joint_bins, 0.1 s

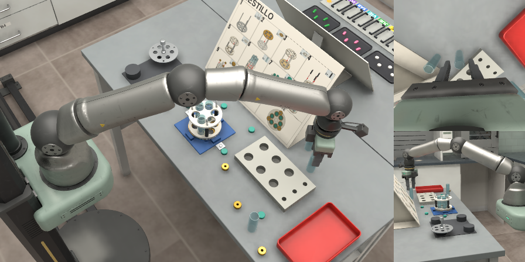R joints 33 59 -6 47 5 74 7, 612 -405 929, 0 0 -100, -70 -71 0, 44. Torso joints 505. Base. Camera -67 -767 2004, 35 47 -81, 81 -59 0

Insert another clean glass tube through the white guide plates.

128 128 128 128 128 128 128 43 128 128 128 128
